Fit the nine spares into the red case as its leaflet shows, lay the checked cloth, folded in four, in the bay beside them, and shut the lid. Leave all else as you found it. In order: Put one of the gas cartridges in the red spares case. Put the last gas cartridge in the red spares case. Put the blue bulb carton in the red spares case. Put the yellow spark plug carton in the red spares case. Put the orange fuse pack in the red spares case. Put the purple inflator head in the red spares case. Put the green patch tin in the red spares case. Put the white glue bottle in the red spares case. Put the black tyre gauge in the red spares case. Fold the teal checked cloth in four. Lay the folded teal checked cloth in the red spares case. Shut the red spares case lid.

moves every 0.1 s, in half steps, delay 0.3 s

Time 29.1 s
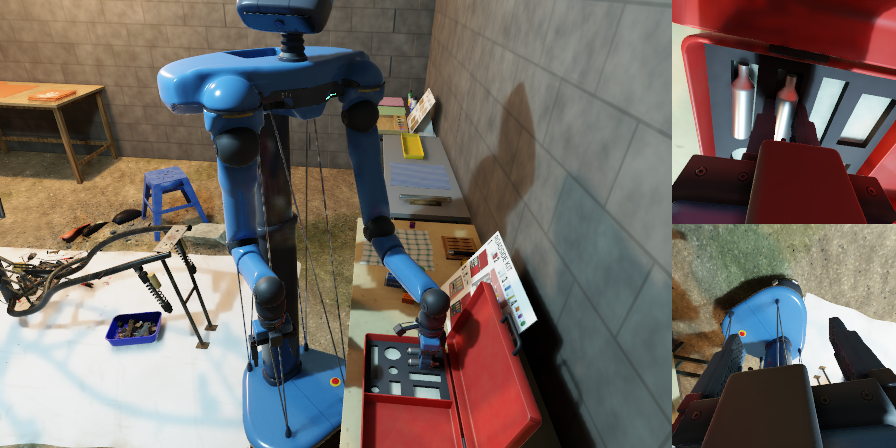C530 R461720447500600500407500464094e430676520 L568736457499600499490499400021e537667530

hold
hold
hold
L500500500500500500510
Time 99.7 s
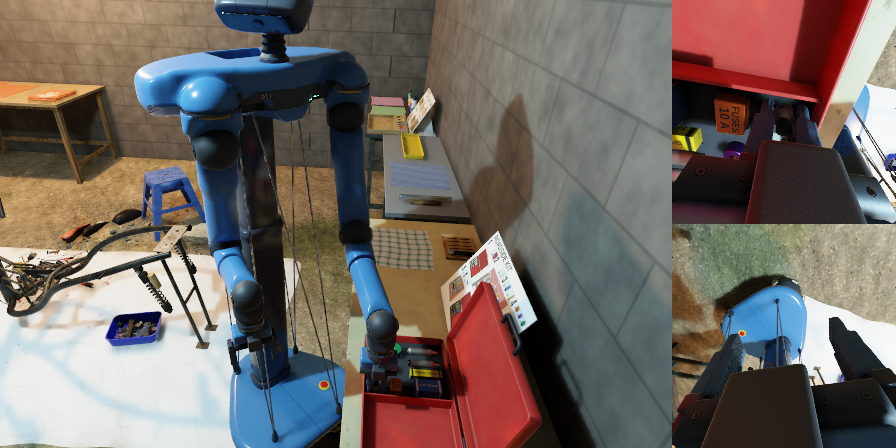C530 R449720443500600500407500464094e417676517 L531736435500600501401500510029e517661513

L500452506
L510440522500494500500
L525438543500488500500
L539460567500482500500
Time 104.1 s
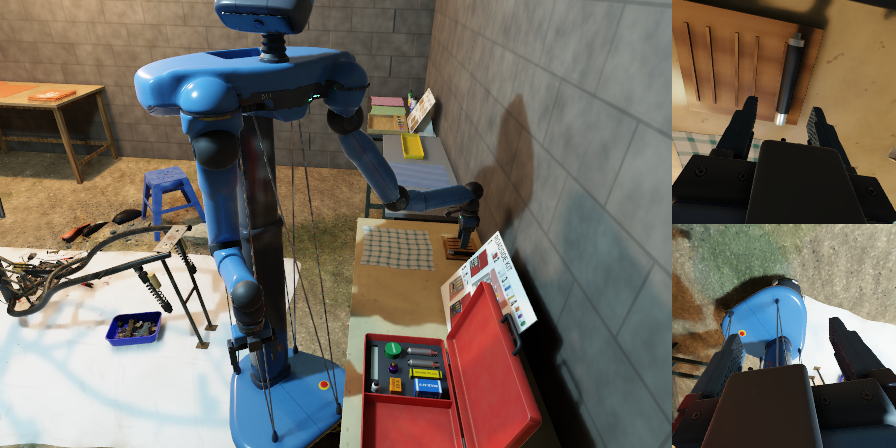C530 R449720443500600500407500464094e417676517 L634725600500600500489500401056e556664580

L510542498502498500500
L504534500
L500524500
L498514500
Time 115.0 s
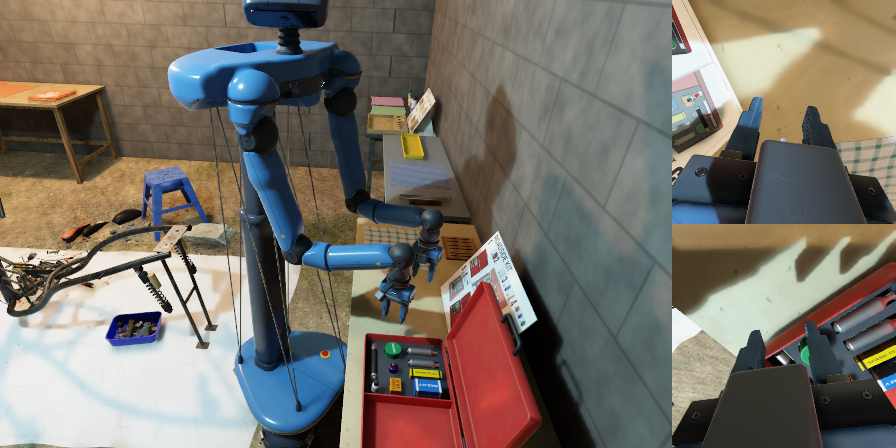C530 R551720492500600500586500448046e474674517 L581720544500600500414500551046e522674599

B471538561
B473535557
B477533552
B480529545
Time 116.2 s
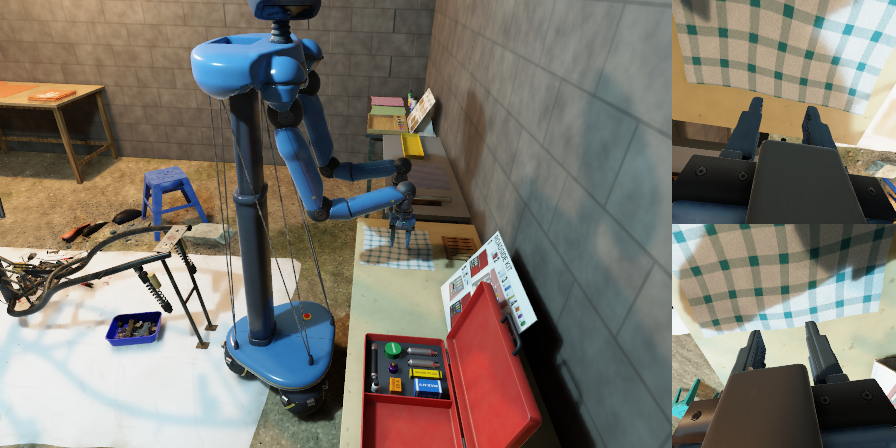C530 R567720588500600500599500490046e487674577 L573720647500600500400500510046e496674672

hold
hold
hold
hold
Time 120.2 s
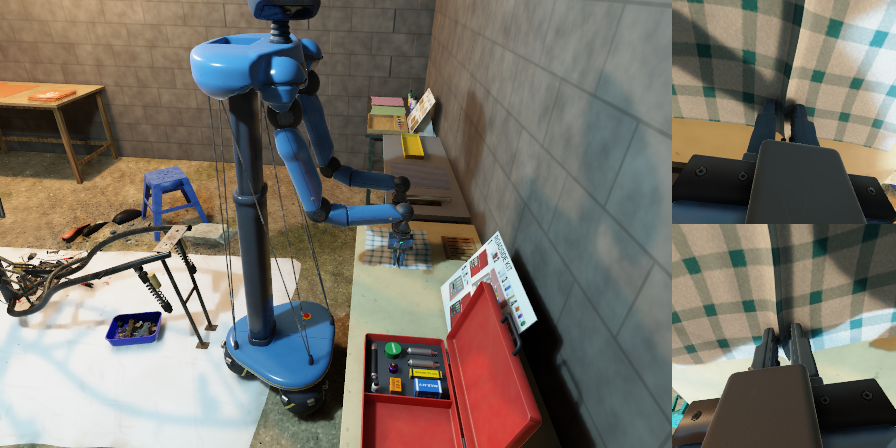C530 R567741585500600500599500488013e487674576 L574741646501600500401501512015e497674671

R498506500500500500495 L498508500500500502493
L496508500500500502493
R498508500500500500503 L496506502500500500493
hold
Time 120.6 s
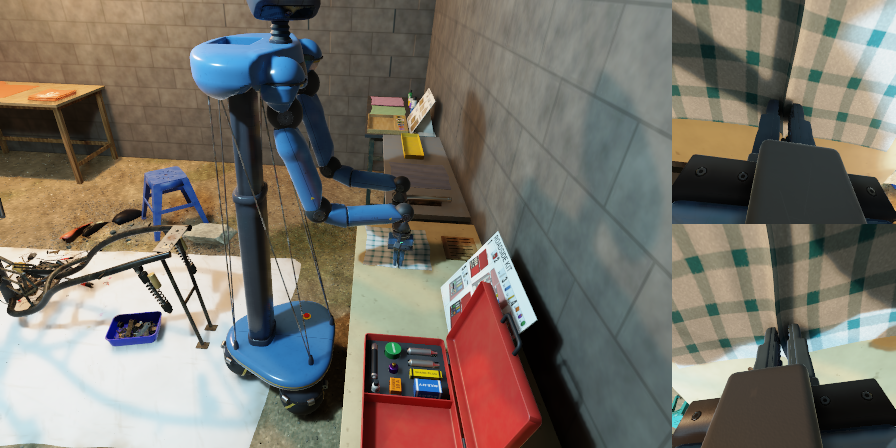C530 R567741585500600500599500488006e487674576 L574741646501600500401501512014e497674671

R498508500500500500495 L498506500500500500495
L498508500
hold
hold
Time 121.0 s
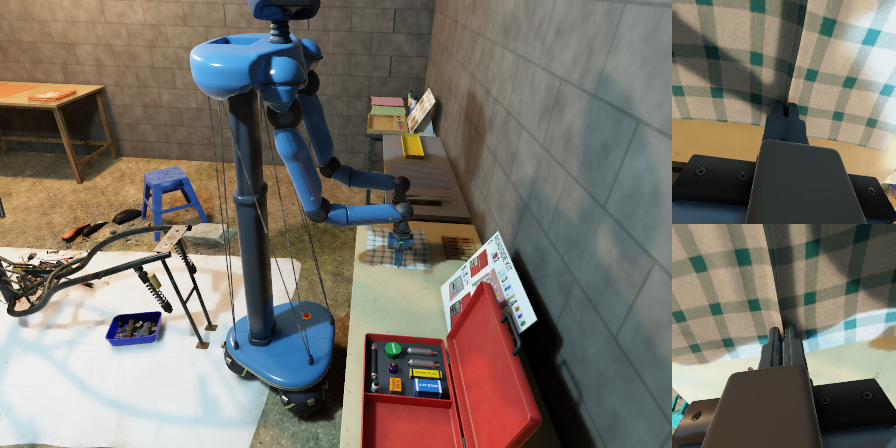C530 R567741585500600500599500488005e486675576 L574741646501600500401501512004e497674671

hold
hold
L498506502
hold
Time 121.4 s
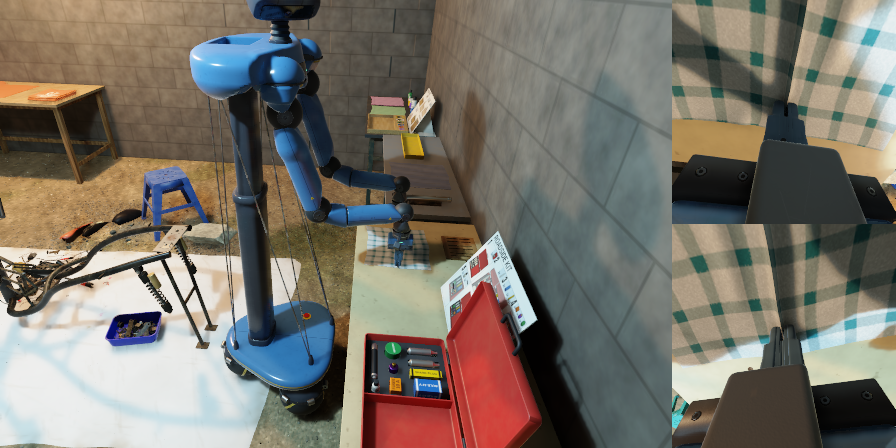C530 R567741585500600500599499488002e486675576 L574741646501600500401501512002e497674671

hold
L498508500
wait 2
R500486498 L502484502
R504460496502500498500 L506460502498500498500
R510436496500500494500 L510436502498500494500
R508424496498500494500 L508424502500500494500
R512418496498500492500 L512418500500500492500
R518416496500500490500 L518416500500500490500
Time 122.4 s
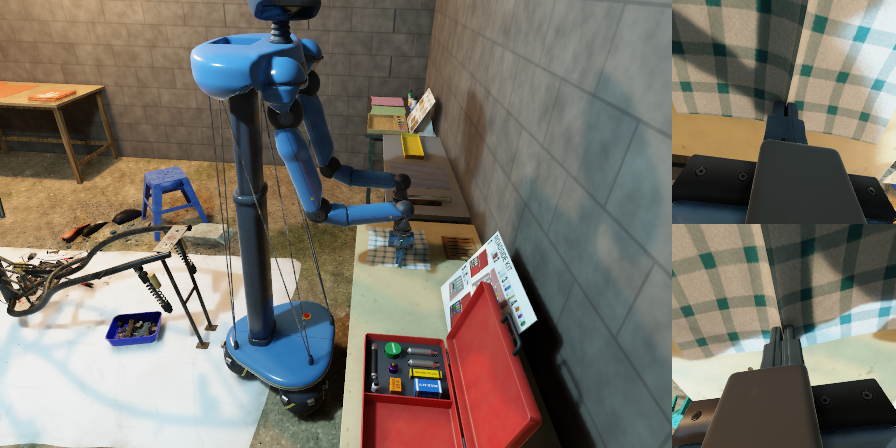C530 R568737584501600500599499488002e486675576 L575736646501600499401501512002e497674671

R524416496498500490500 L524414500500500490500
R524418496498500488500 L524418500500500488500
R506434498498500486500 L506436502500500486500
R484460498498500484500 L484460502500500482500
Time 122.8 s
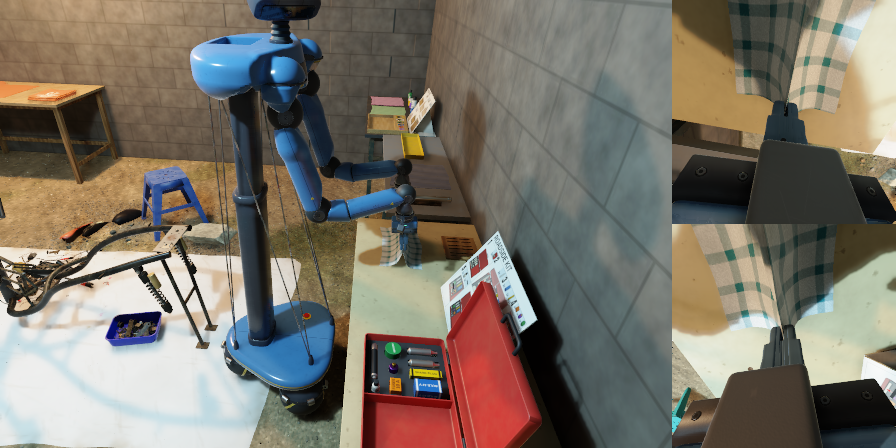C530 R571719584508600500599492488002e487674576 L578719646508600498401508512002e497674671

R462496503496500484500 L460496505500500484500
R446526505496500486500 L446528509500500486500
R440542505498500486500 L440542509500500486500
R442546505500500486500 L442546507498500488500
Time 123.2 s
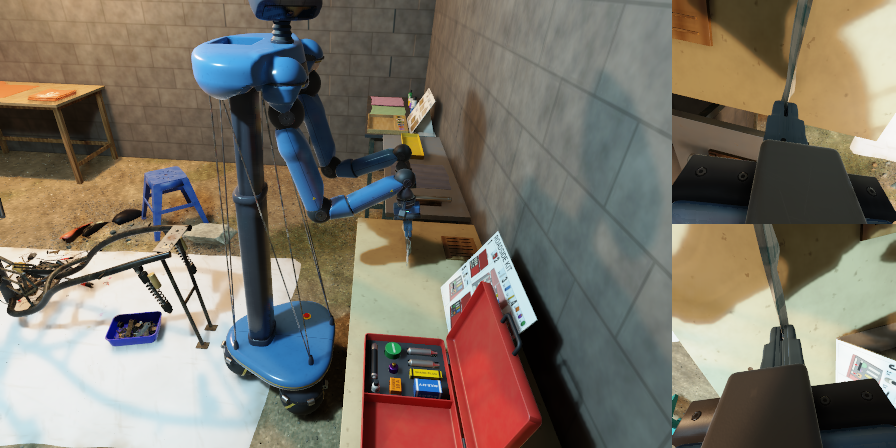C530 R573705583518598499598482488002e486675576 L580705645518598497402519512002e496674671

R446546505498500488500 L446546507498500488500
R448544503498500488500 L448544507500500486500
R448544503498500486500 L448544507500500486500
R448544505498500486500 L450544507500500486500
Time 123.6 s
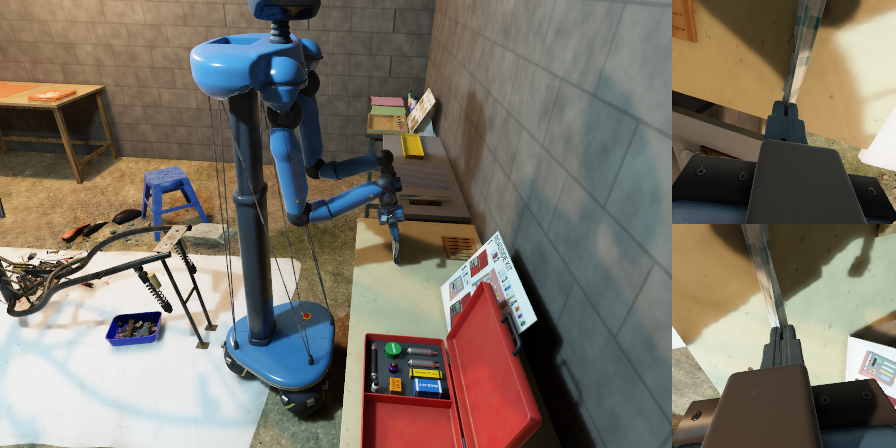C530 R561712585528596498595472489002e468678574 L568712647528596496405528512002e479678677

R450542505498502486500 L450542507500500486500
R454542503498502486500 L452542509498500486500
R458542503498500488500 L458544507498500488500
R464542503498500490500 L464542505500500490500
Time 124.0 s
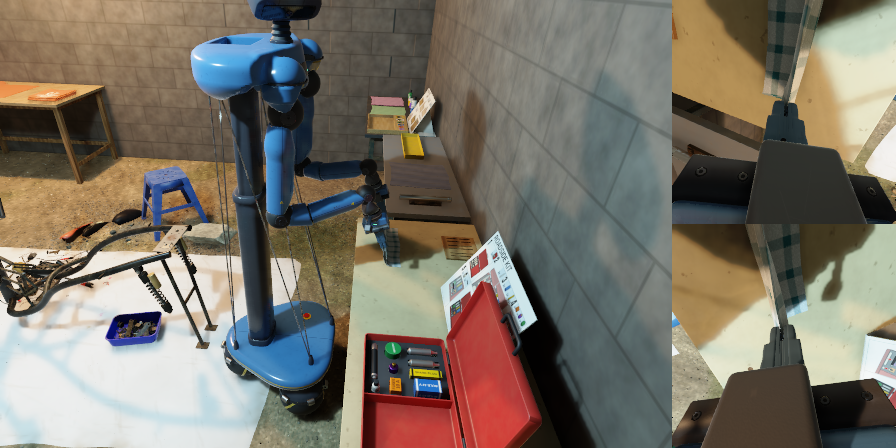C530 R551721586537593496592463490002e450678570 L558721648537593495408538512002e462678684

R470542501498500492500 L468542505500500492500
R472542501500500494500 L472542505500500494500
R474536501500500494500 L474538505500498496500
R480530500498500496520 L480530504500498496520
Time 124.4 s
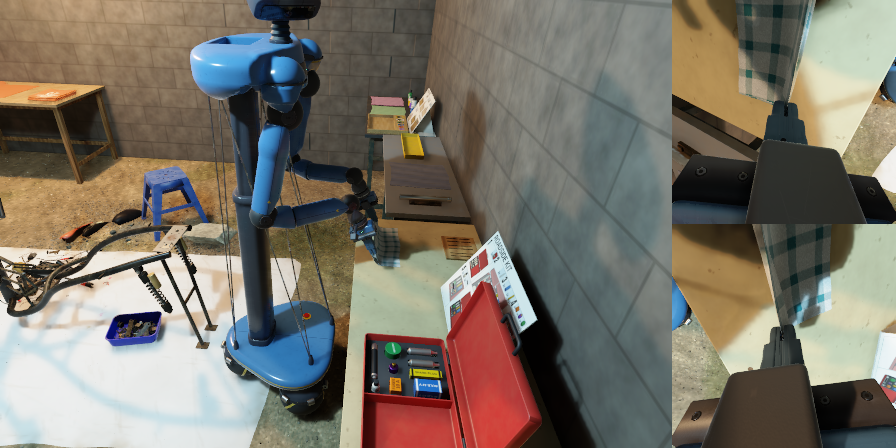C530 R542730587545589495588454489002e438675566 L549730649545589494412546511002e451676691

R486518500498500498500 L486518504
hold
hold
hold
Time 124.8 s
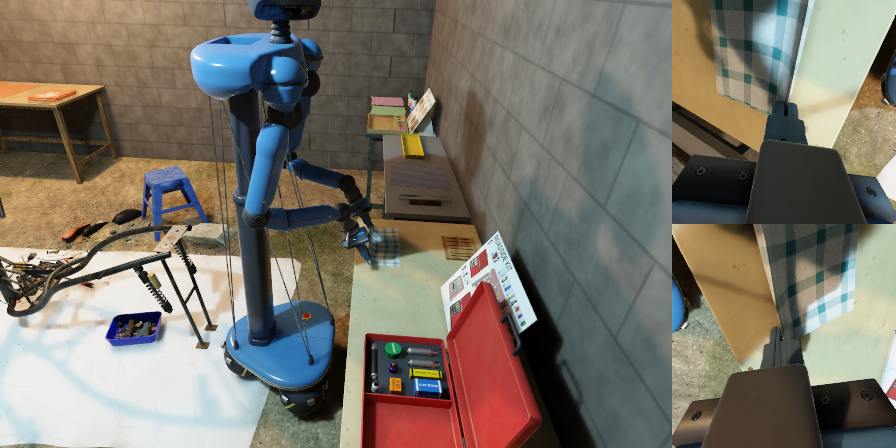C530 R538737588549587495587451490002e433674563 L545737650549587494413549510002e447674694

hold
R496498500 L496498498
R488484502 L488484500
R480468502 L480468502
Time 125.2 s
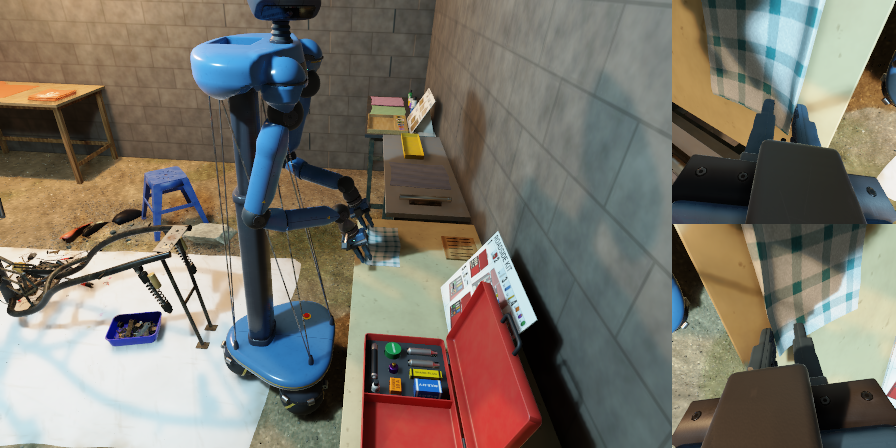C530 R537738587549587495586451490022e433674562 L544738650549587494414549510022e446674695

R476454502 L476454502
R480446504502504500540 L478448506
R496452514506520504540 L495452528502500514500
R516466524510538510540 L513462554505500530500
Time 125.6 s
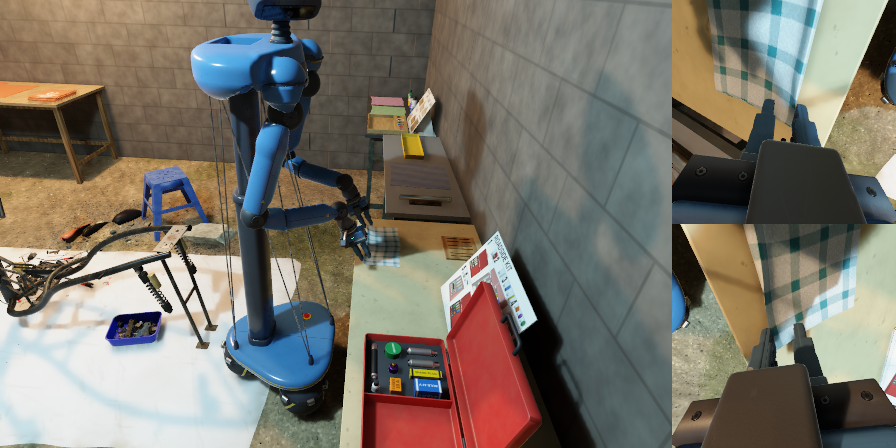C530 R534733588549587494586451490022e430672560 L542733650549587494413549510022e444673698

R529482531514550512540 L526476573505500540500
R533496535516556514540 L530490583505500544500
R533500535516558514540 L528494583505500544500
R529498537516556514540 L524494576505500540500
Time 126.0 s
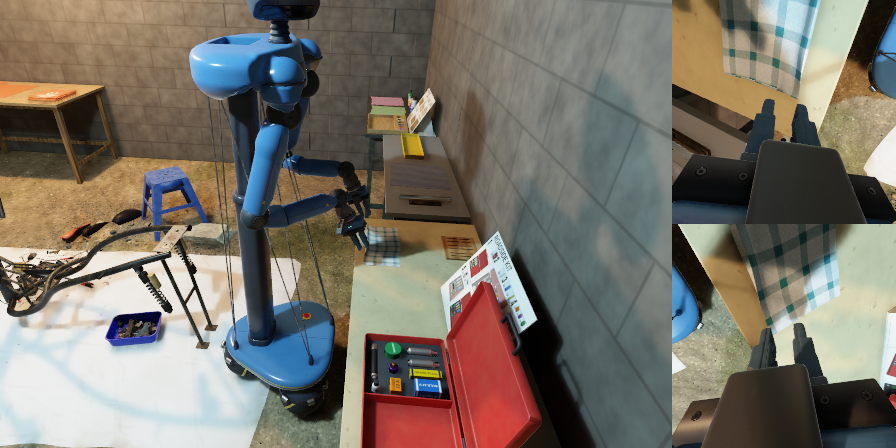C530 R534724590545589491585454475022e435674560 L541724657539592495409540511022e444674692

R527498537518556514527 L515494556505500530500
R527498537518558514500 L507494536504500520500
R527498537518558514500 L502496518502500510500
R527498537516556514500 L500500506
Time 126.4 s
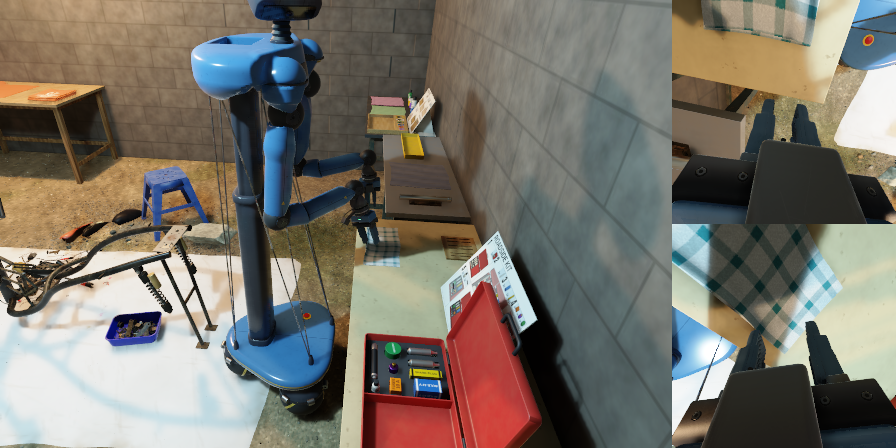C530 R542723599529595486566470432061e456678570 L548721675506600498401506512022e465678680

R529498537516556514500
R529498539516556514500
R527498537516552512500
R523498532514546510500
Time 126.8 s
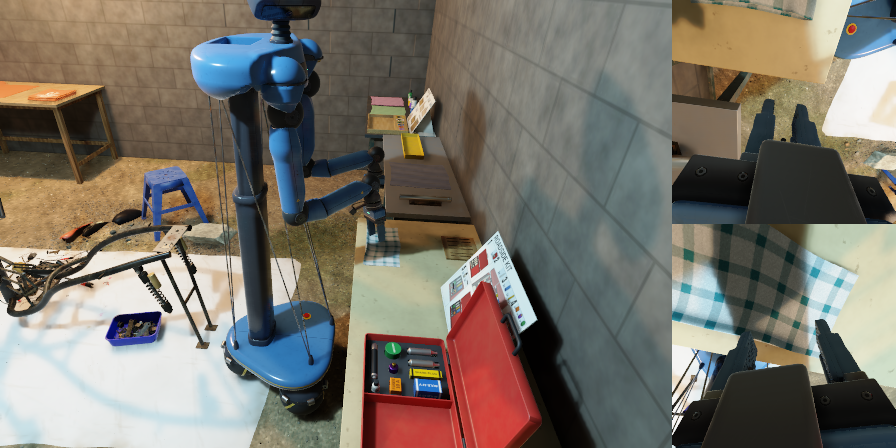C530 R548723607515598489537484408066e468678577 L548721679500600499401500512022e469678680

R514498524510534508500
R508498516508522504500
R502498506504510502500
R500498502
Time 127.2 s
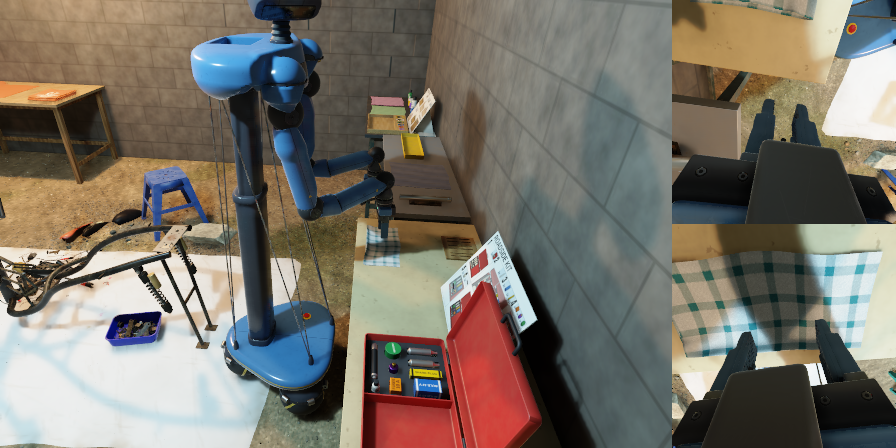C530 R555723615503600497499497400066e480676582 L549721679500600500401500512022e469678680

hold
hold
R498516502
R498534504500498500500
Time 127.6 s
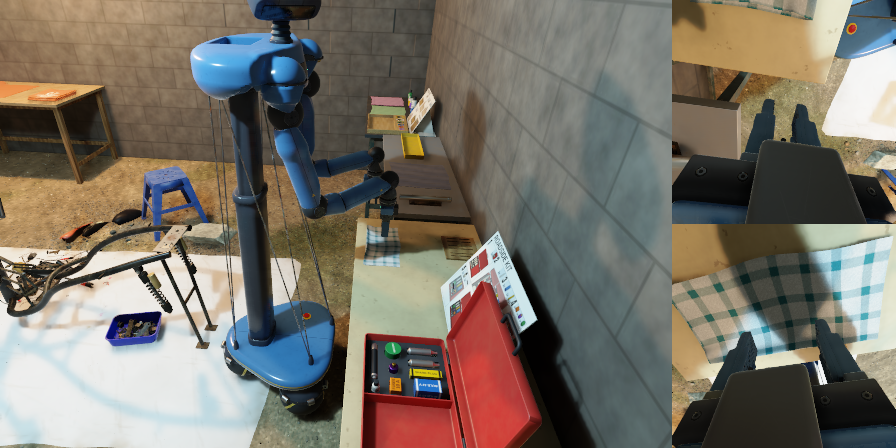C530 R556722617500600500489500401066e483675583 L548721679500600500401500512022e469678680

R496546506500496500500
R498552506
R498550504500498500500
R498544502
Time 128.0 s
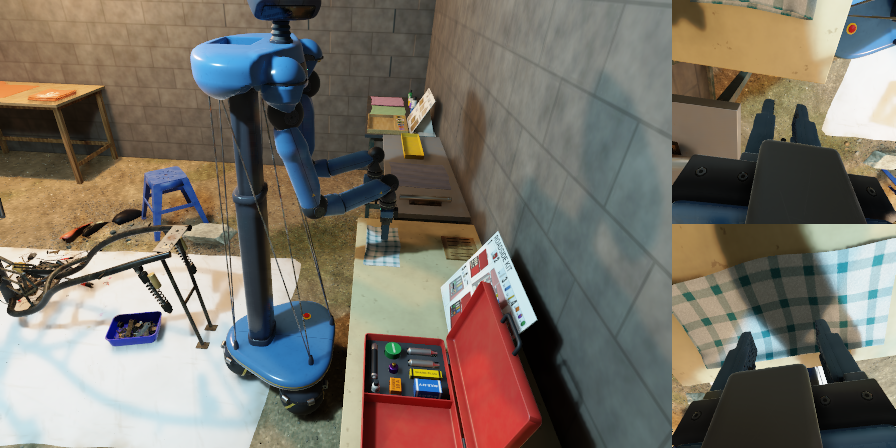C530 R556727617500600500490500401066e482675583 L549721679500600500401500512022e469678680

R498534500
R496524500
R496512500
hold
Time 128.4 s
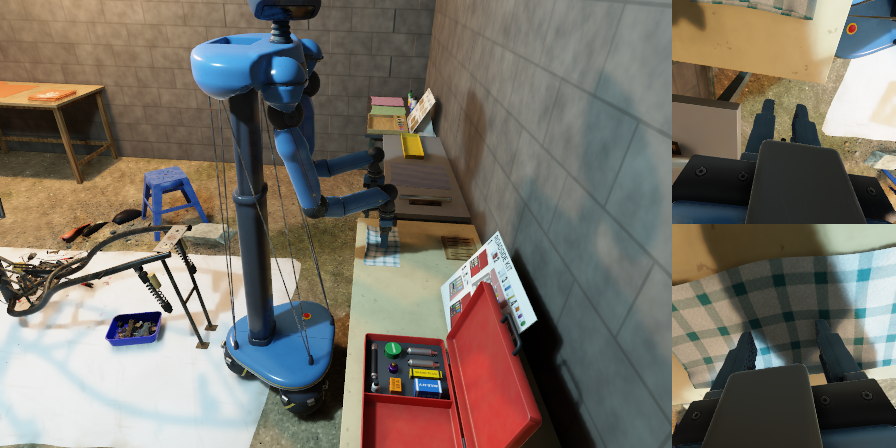C530 R556738618500600500491500400066e483675584 L549721679500600500401500512022e469678680

hold
hold
R498502500
R498506500
R498508500
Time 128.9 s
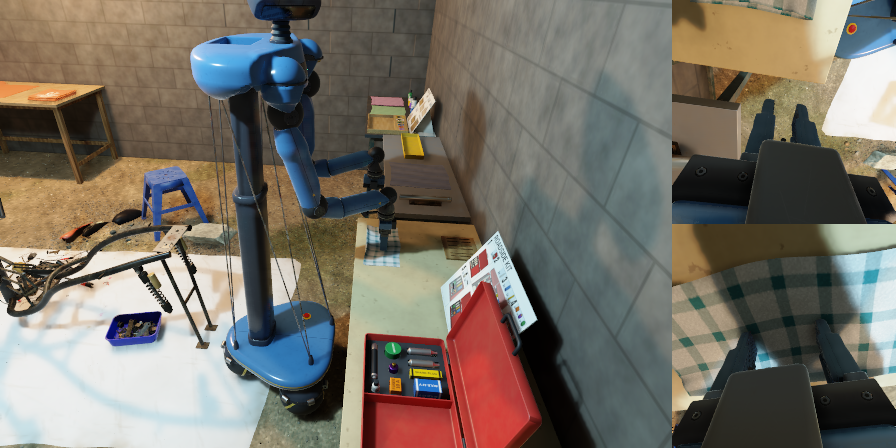C530 R556740618500600500491500400066e483675584 L549721679500600500401500512022e469678680

R498508500
hold
R498508498500498500490
hold
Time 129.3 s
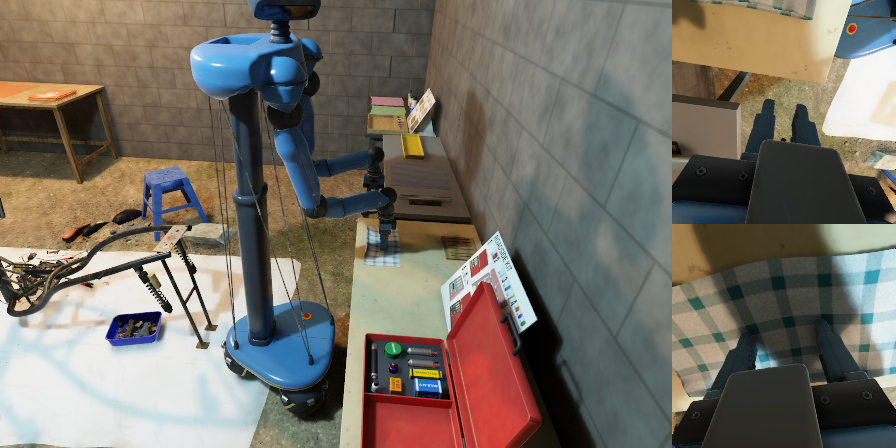C530 R556741618500600500491500400066e483675584 L548721679500600500401500512022e469678680

R498508500500500500500
hold
R496506498
hold
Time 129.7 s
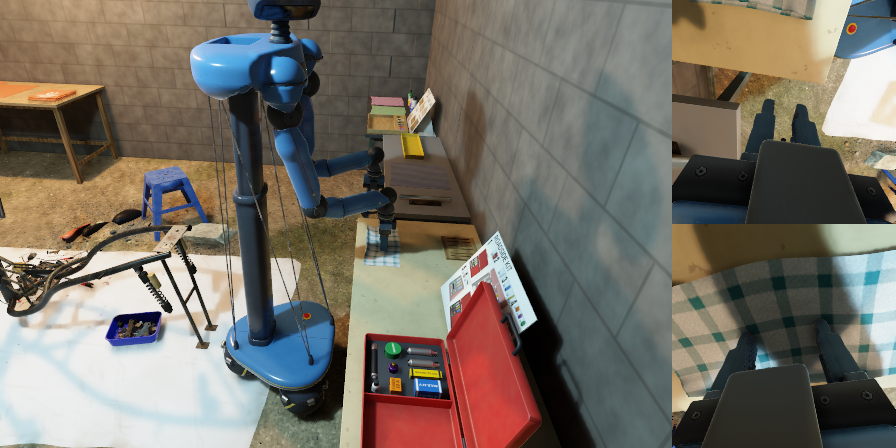C530 R556741618500600500492500400064e483675584 L548721679500600500401500512022e469678680

R498506498500500500490
R496508498
hold
hold
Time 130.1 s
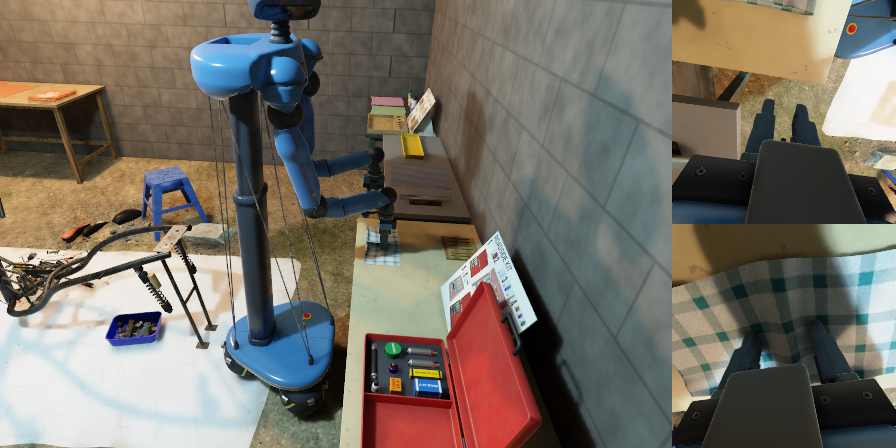C530 R556741618500600500492500400049e483675584 L548721679500600500401500512022e469678680

R496508500500500500490
hold
hold
R496506498
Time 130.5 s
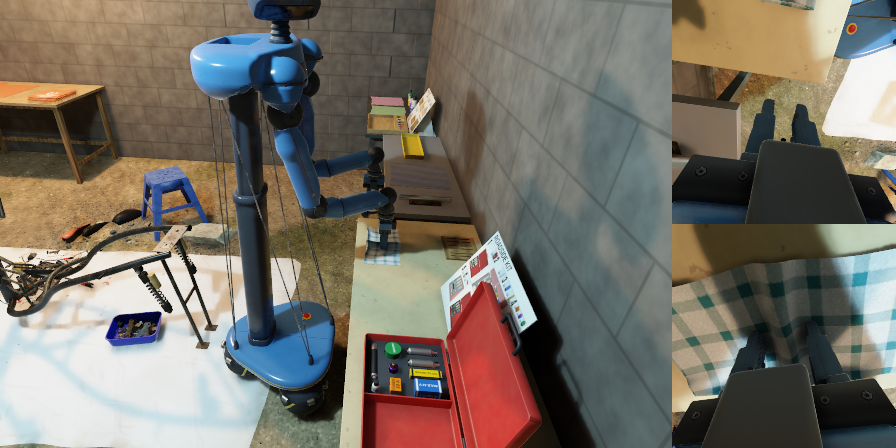C530 R556741618501600500492500400040e483675584 L548721679500600500401500512022e469678680

R496508498500500502490
hold
hold
hold
R496506500500500500490
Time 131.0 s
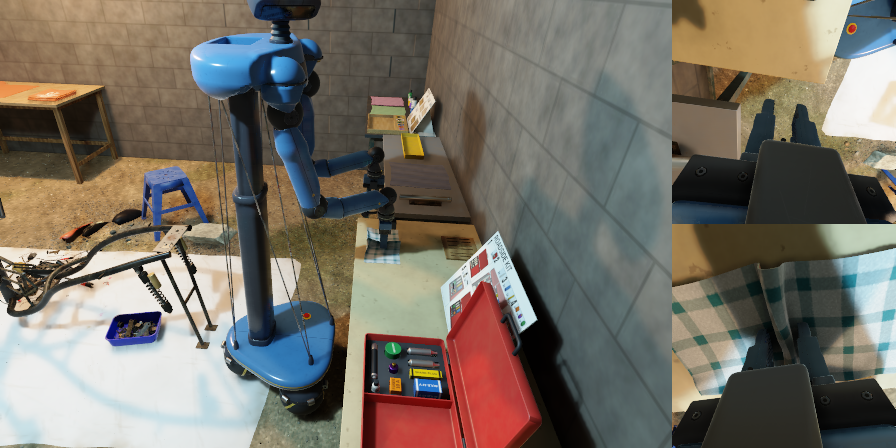C530 R556741618501600500492500400027e483675584 L548721679500600500401500512022e469678680

R496508500
hold
hold
R496506498500500500491
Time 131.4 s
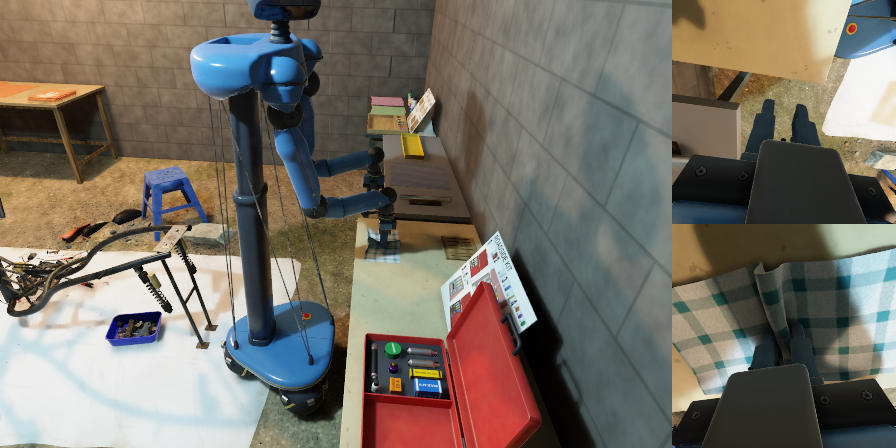C530 R556741618501600500492500400018e483675584 L548721679500600500401500512022e469678680

hold
R496508498500500500495
R496508498500500502495
hold
R494510498
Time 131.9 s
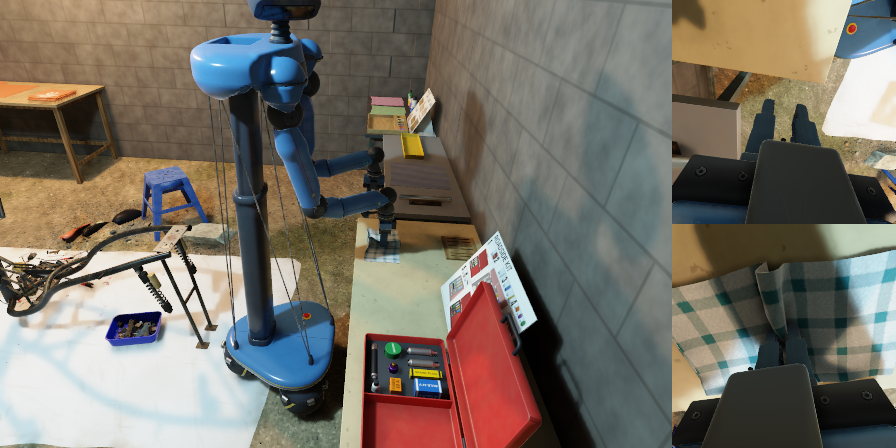C530 R556740618501600500492500400010e482675584 L548721679500600500401500512022e469678680

hold
hold
hold
hold
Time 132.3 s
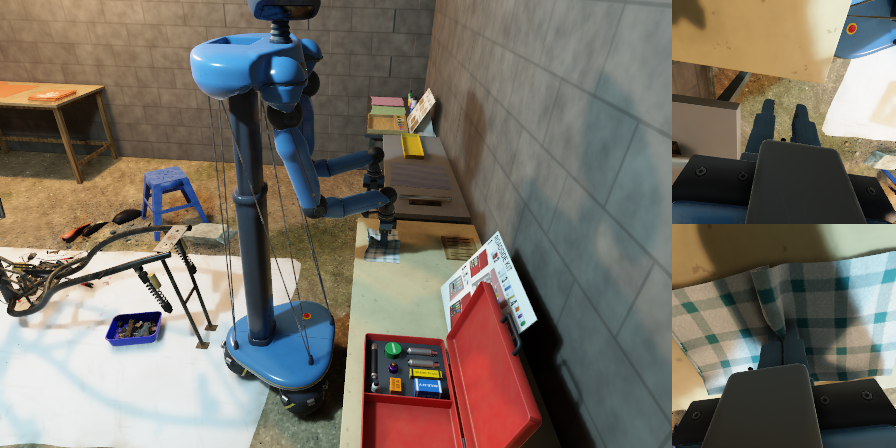C530 R556740618501600501492501400006e483675584 L548721679500600500401500512022e469678680

R498480498500500496500
R496458498502500492500
R500440496502502488500
R504426492502502484500
R514416478500502482500
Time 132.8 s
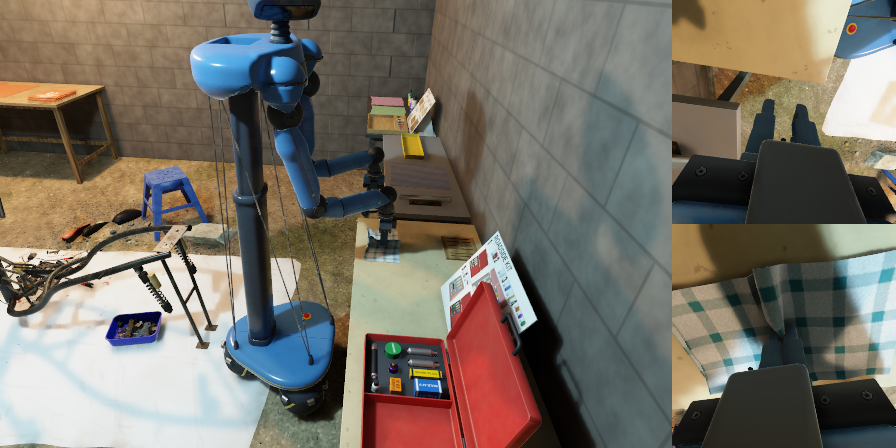C530 R556738618502600501492501400004e482675583 L548721679500600500401500512022e469678680

R521418460496502484500
R529422441494502486500
R530430425492502486500
R528444411492504490500
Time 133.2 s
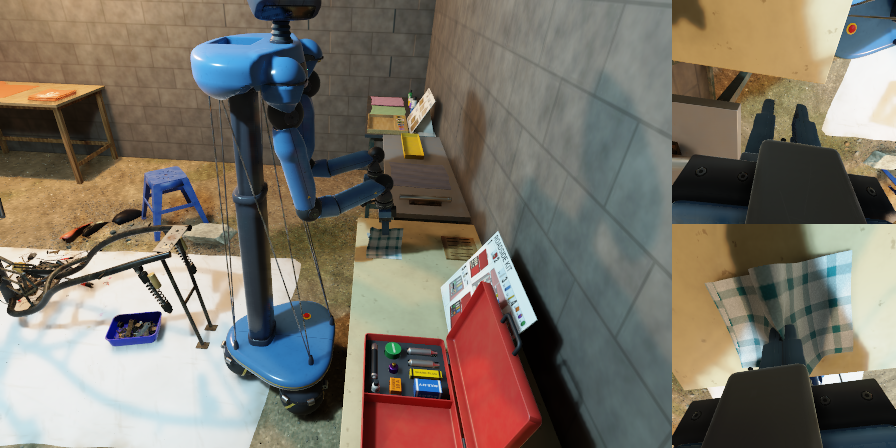C530 R558722616513599502491503400004e477677581 L548721679500600500401500512022e469678680

R522458404490502494500
R514472398490502498500
R510482394490502502500
R508488392490502502500
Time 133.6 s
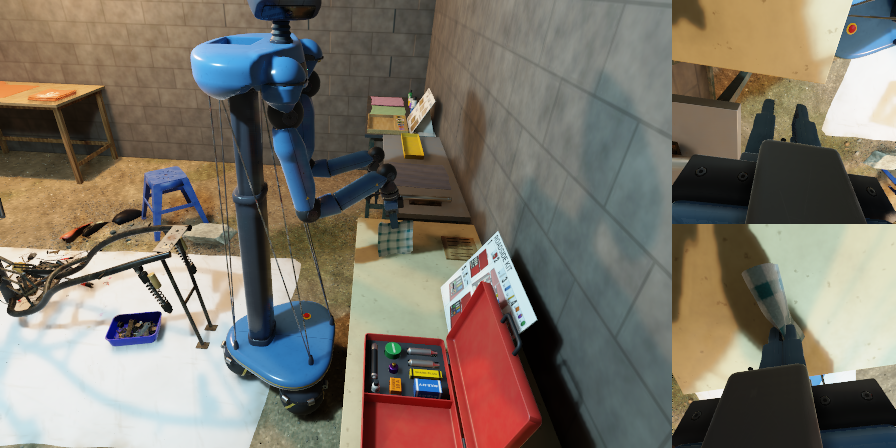C530 R565707600523597497489499401004e478677579 L549721679500600500401500512022e469678680

R508488390492502502500
R506488390492502504500
R504488392492500506500
R502488392494500506500
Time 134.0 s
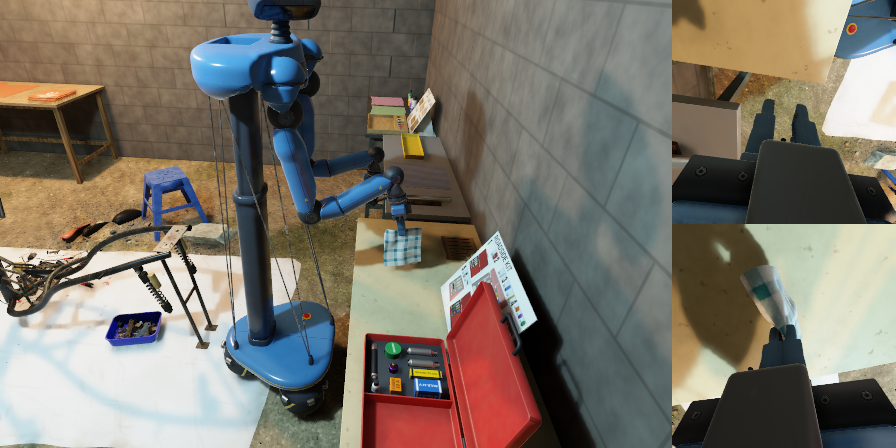C530 R568702577523597490488492401004e479676575 L548721679500600500401500512022e469678680

R502488392496502506500
R500488392496502508500
R498488394496500510500
R496488394498500510500
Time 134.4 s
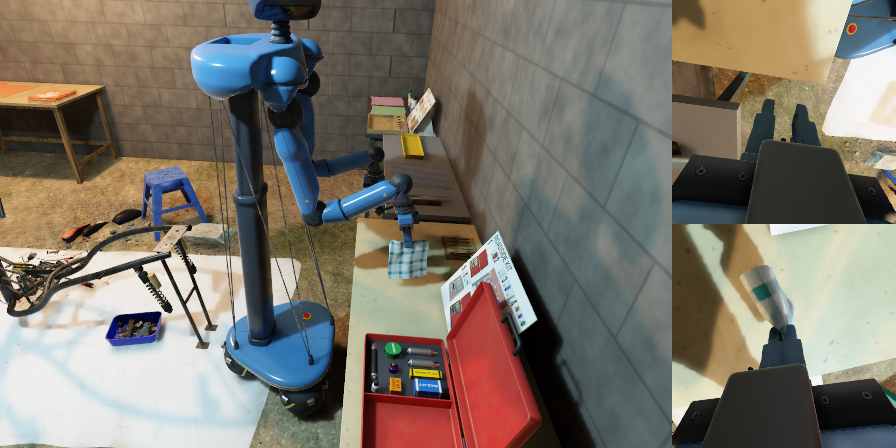C530 R569699553519597486488488401004e484675570 L549721679500600500401500512022e469678680

R496488394500500512500
R494486394500500512500
R492486394500500512500
R492488400500500512500
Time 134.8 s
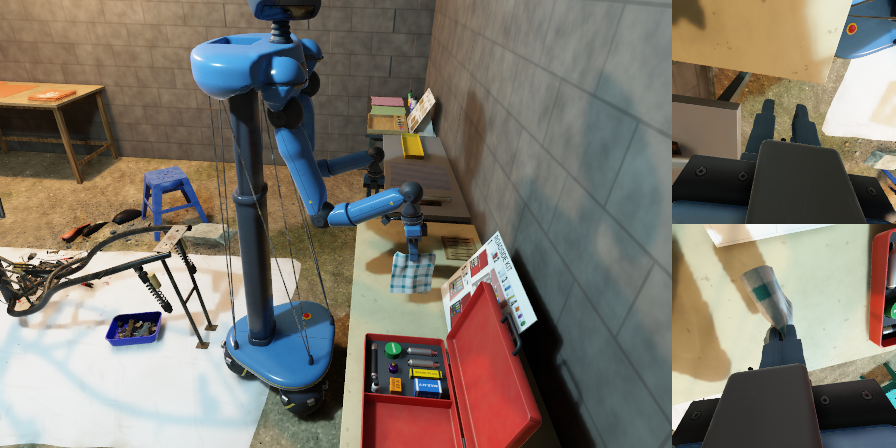C530 R569697529512598484488486402004e491672562 L549721679500600500401500512022e469678680

R494488410500502510500
R495490434498502508500
R495494458498500504500
R498496480
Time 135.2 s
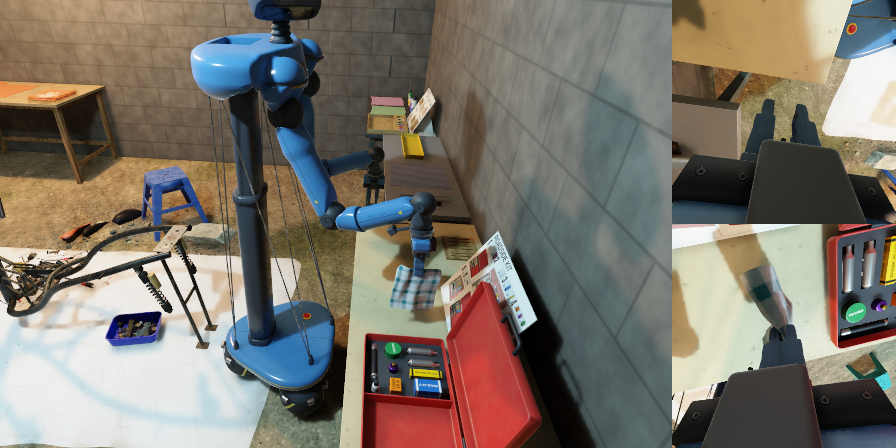C530 R568694505502599486490486401004e500666550 L549721679500600500401500512022e469678680

R498498496
hold
hold
hold
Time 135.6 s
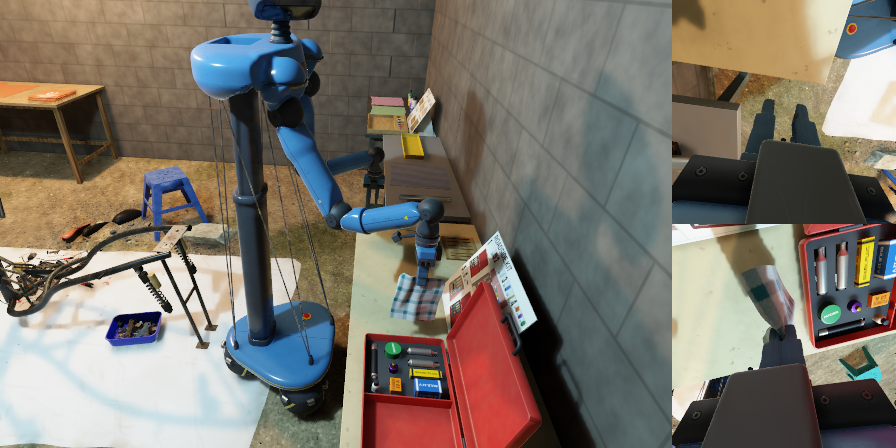C530 R568693495498599486490486402004e504662544 L549721678500600500401500512022e469678680

hold
B500496500
B499491500
B499486500
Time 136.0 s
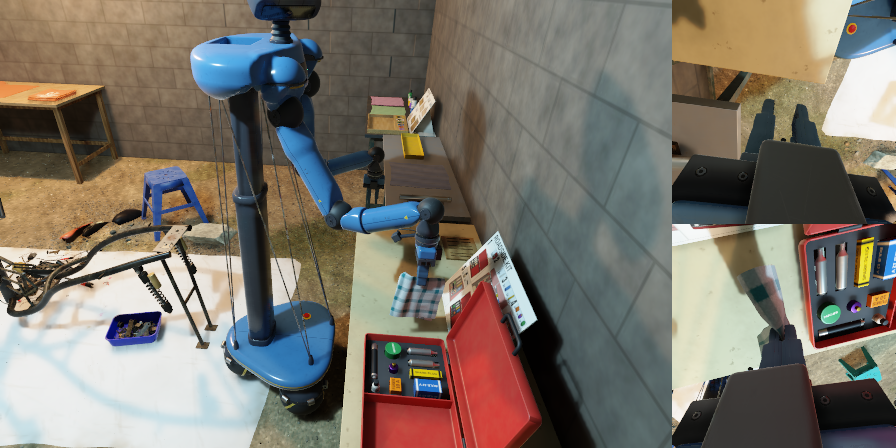C530 R568693495498599485490485402004e504662544 L549721679500600500401500512022e469678680

B499481500
B498475500
B497471500
B498467500
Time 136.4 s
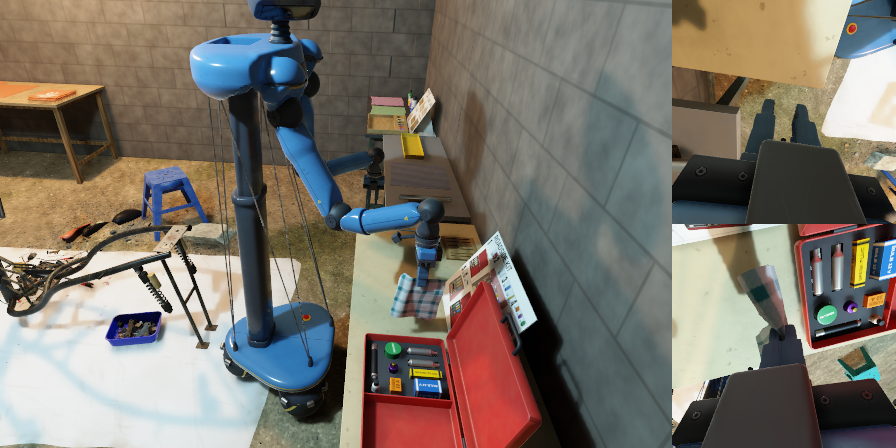C530 R567693492498599485490485402004e503662541 L548721676500600499401500512022e468678677

B498462500
B497458500
B496455500
B496452500
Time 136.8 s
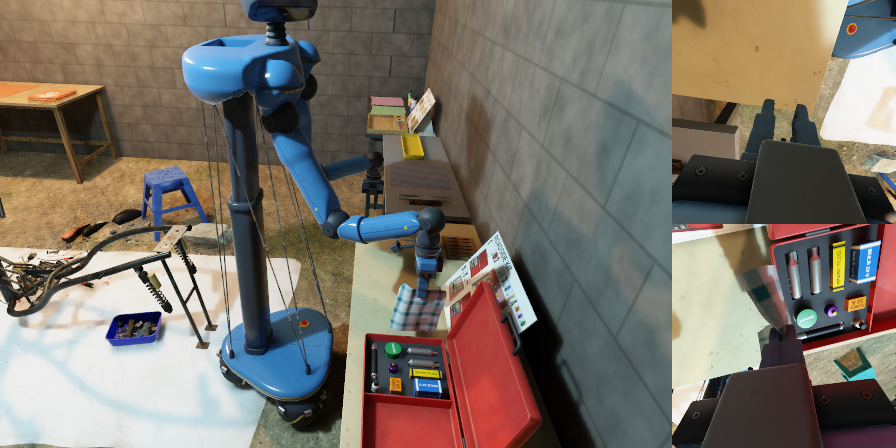C530 R565693479498599485490485402004e501662529 L546721663500600500401500512022e466678664

B496449501
R496500498 B496447501
B496444500
B496443500
